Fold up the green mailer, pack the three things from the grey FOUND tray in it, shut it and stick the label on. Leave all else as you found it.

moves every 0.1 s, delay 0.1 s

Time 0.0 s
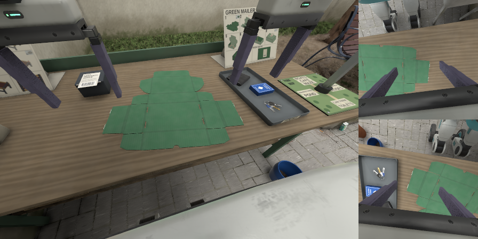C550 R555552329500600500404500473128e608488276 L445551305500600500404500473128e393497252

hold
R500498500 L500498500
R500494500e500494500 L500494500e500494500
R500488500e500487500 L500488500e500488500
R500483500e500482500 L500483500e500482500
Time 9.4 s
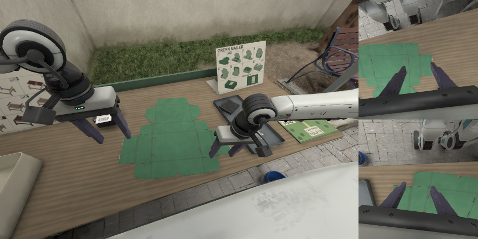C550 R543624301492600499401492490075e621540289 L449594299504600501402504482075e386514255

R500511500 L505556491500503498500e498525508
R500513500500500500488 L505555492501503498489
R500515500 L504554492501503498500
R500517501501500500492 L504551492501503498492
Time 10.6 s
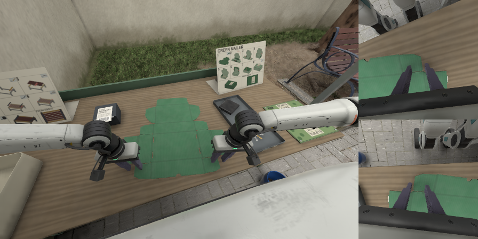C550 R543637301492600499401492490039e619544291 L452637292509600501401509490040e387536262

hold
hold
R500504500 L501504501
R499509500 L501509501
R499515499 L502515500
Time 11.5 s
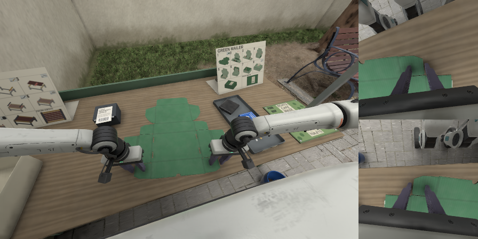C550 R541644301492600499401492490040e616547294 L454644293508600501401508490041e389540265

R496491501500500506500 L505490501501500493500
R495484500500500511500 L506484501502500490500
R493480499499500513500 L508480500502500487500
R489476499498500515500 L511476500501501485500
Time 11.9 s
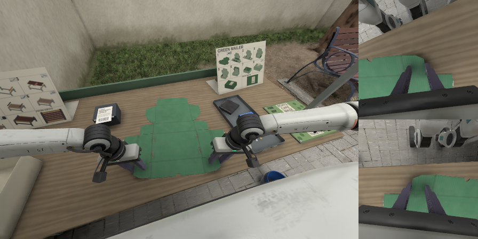C550 R541638301481598498402481491041e622545287 L455638293520598502402520490042e383539258

R487477499498500515500 L512477501501501485500
R495493500500500507500 L505493501501500493500
R507512501501500497500 L493512500500500503500
R512519501501500493500 L488520499499500507500e505500508
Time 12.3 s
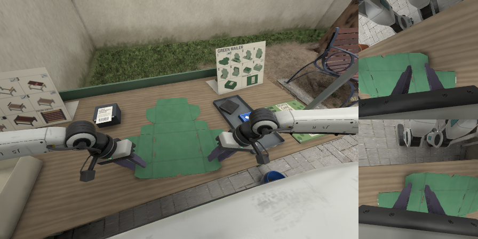C550 R540635301472596498404472491039e626543282 L456635293528596503405528491040e380539254

R511519501501500493500e494505509 L489519499499500507500
R508515501500500495500e495502508 L493514500500500505500
R504510501500500497500e496501506 L496510500500500503500
L498506499
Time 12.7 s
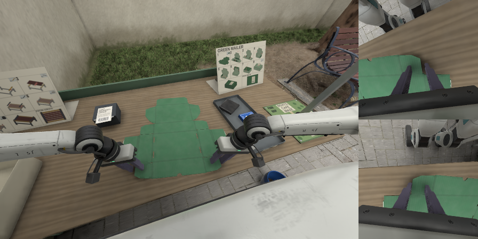C550 R543642301480598498403480491039e623545285 L453642293521598502403521491040e383540257

R501502500
hold
R500500500
L501500500
R495499501500499500500 L508500501500499500500
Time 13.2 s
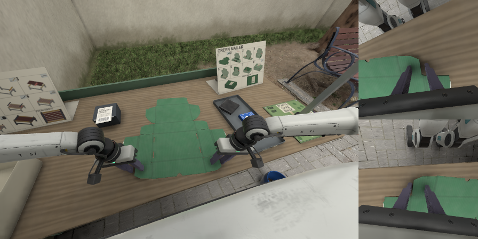C550 R543642301480598498402480491039e623545285 L453642292521598502403521491040e383540257

R492499502500499501500 L514499501500499499500
R493493501499499506500 L512493501501499494500
R492485499499499511500 L510484500501500489500
R485475498500500511500 L516475501501500489500
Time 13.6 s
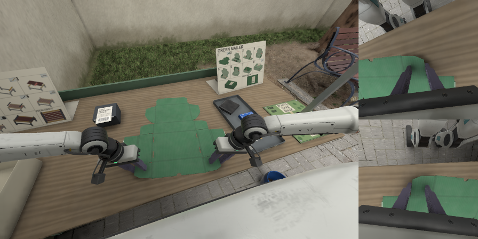C550 R542640302476597497404475490041e625544282 L456640293525597503404525489042e381540255

R476471498500500508500 L524471502501500492500
R469474497 L530474503
R465480496499500502500 L534480504
R462490496499500503500e478501529 L537490504500500498500
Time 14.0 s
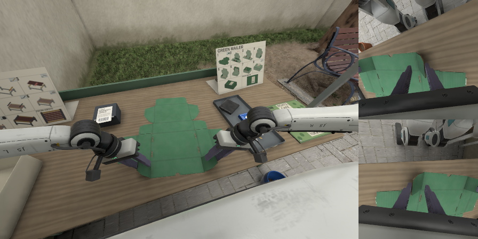C550 R531629301467594497406467490040e622543287 L467629294533594504406534490040e384537259

R461501496500500504500 L538501504500500496500
R464513496500500504500 L536513504501500495500
R469522497499500505500 L531522503501500495500
R480526498499500505500 L520526502501500495500
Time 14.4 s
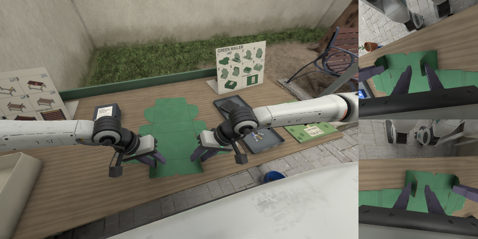C550 R516632299463593496408463490040e611548298 L483632295538592504408538490040e393543268

R490525499500500504500 L511525501501500496500e506517503
R496515499 L504515500
hold
R501498499 L499500500
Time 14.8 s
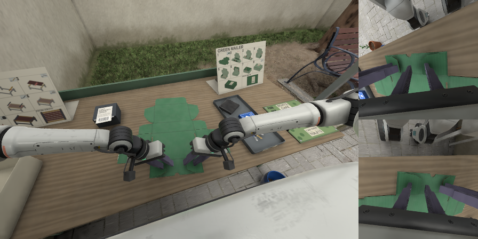C550 R511639299459591496409459490039e609552299 L487639296541591505410542490040e395546269

R502492500 L497494499499500500500
R506481501500500498500 L493482499499500502500
R511471502501500497500e508481496 L489471499500500503500
R517465505500500496500 L482465503500500504500
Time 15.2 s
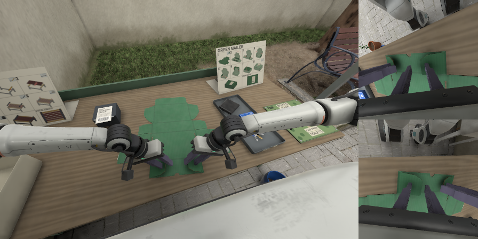C550 R513633299461592496409460490040e612547298 L485633296540592504409540490040e393541267

R522464512500500496500 L476464507499500504500
R523473523500500495500 L473472518499500505500
R522485534500500494500 L472485528499500506500
R519494543501500493500 L473495537499500507500e507492506
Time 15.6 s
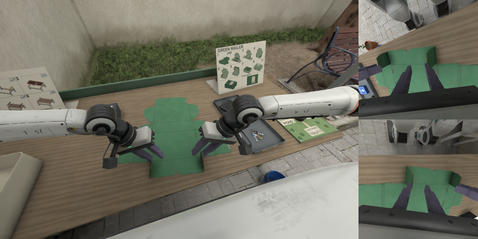C550 R522620306467594497406467490039e617540294 L474620301533594504406534490040e389534264

R517499547501499493500 L474500542499500507500e511495510
R516501548501500492500 L474501544500500507500e515497513
R516502548501500492500 L474502544500500507500
R516506546501500493500 L474505543500500507500
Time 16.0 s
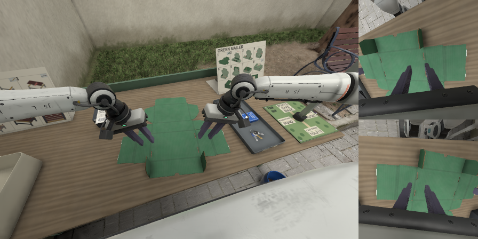C550 R531620329479598497403479489039e611538299 L461620322522597502403522489040e395532269

R515511544501500493500 L476511540500500507500
R513520541501500494500 L479520537500500507500
R511527537502500495500 L482527534500500506500
R509529531502500495500e480506513 L485529529500500505500
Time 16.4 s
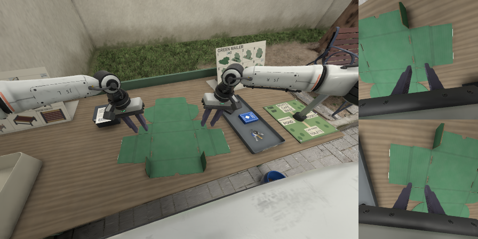C550 R536627347487599498401487489039e603541305 L452627338513599500401513489040e405538276

R507525524501500496500e482506511 L488526523501500504500
R505518516501501497500 L492519515501500503500
R503512509 L495512509
R501504505 L498505505
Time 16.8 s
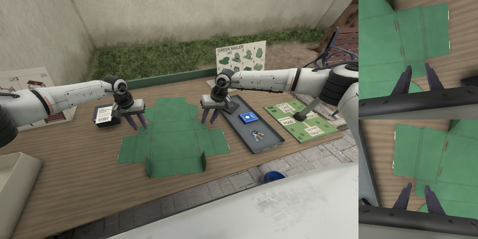C550 R539636355492600498401492490039e597543309 L448636345510600500401510490040e412545280

L499502502501499501500
hold
hold
R497500501 L497500501
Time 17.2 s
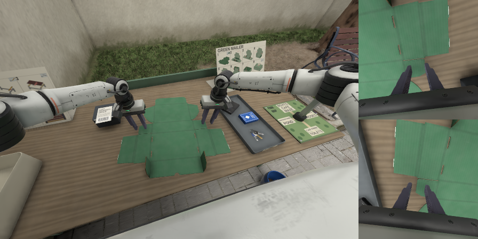C550 R539636355492600499401492490039e597544309 L448636345509600501401509489040e413545280

R494501502 L494501502
R493506502 L494505502500501500500
R494511501 L497511502
R496516500 L500516501
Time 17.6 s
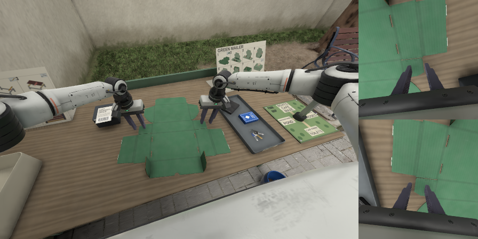C550 R537638356492600499401492490039e595545310 L446638346509600501401509490040e413546280

R498517500 L502517500
R495511499 L506511501
R492503499 L508504501
R493496499500500503500 L507496501500500497500
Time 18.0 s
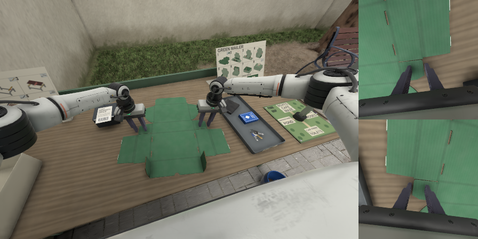C550 R534643356492600499401492490040e592547311 L448643347508600501401508490041e416550281

R496491500500500506500 L504491500501500494500
R495484500499500510500 L506484500501500490500
R492479499499500513500 L508479500501500487500
R489476499499500515500 L511476501502500485500
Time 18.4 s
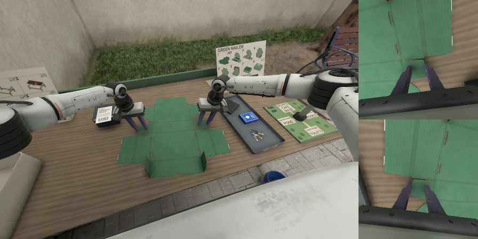C550 R534639356483599498402483490041e598546308 L448639347518598502402518490041e410548278

R487478499498499515500 L513478501502500486500
R495493499499499507500 L505493500501500494500
R505512500500500497500 L495512499499501502500
R510521501501500493500 L490521499499501506500
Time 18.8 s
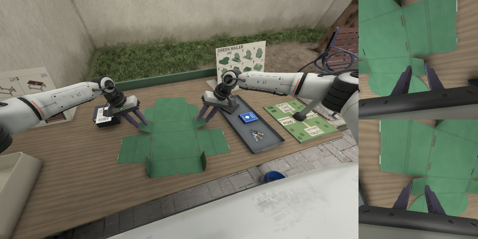C550 R532633356471596497405471490040e601547306 L449633347529596504405529490041e407549276

R510520501501500494500 L491520499499500506500
R508515500501500495500 L493515499500499505500
R504510500500500497500 L495511500500500503500
R501505500 L498505500
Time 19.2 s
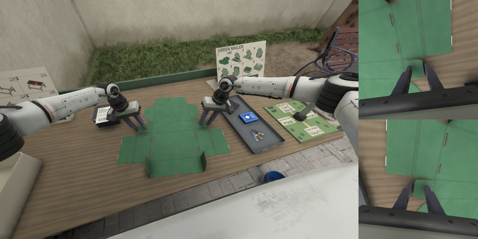C550 R536641356479598498403479490039e599549307 L446641346521598503403522490040e409551277

R501502500 L500501500500500501500
hold
hold
R493500500 L505500500
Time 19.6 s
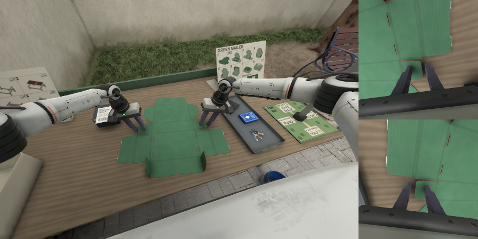C550 R536642356479598498403479490039e599549307 L446642346520598502403520490040e410551277

R487499499 L510499501500500499500
R489492499500500505500 L509493501500500494500
R492484499499500511500 L507485500501499489500
R486476498499500511500e509493495 L514476501501500490500e489492495
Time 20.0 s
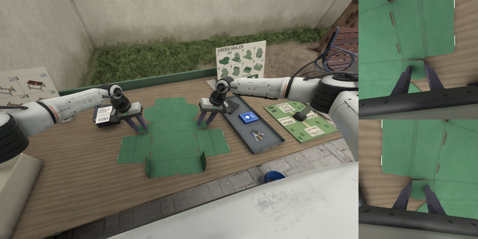C550 R533640356475597498404475490040e600549306 L448640347525597503404526490041e408551276

R479472497499499507500 L521472502501500493500e496488500
R471474497 L529474503e505487505
R465480497500500502500 L534480503500500498500
R462490496500500502500 L538490503500501498500
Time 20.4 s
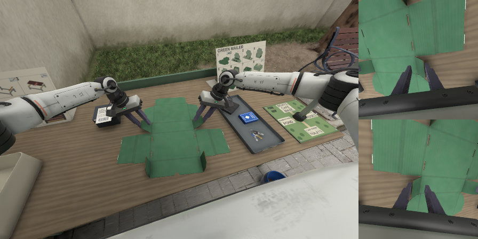C550 R521628354466594496406466490040e598545308 L460628348534594504406534490040e409546278

R462501496500500503500 L539501504500500497500
R464514496499500504500 L536514504500500496500
R470523497499500505500 L530523503500500495500
R480527498500500505500 L520527502501500495500
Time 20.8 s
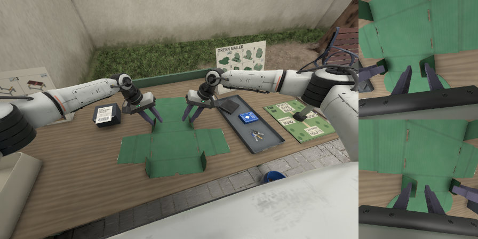C550 R507631353463593496408462490039e589550312 L474631349538593504408538490040e418551281

R489525499500500504500 L511525501501500496500
R496515500 L504515501
hold
R501500500 L499499500
